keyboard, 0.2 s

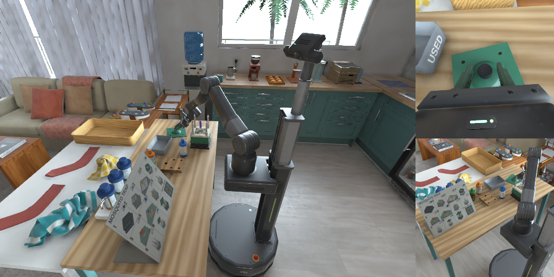R -265 836 1434, -76 65 -1, -1 0 100, 50. Base. Camera 876, 0 55 84, 100 0 0

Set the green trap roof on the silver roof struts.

> f1 x5
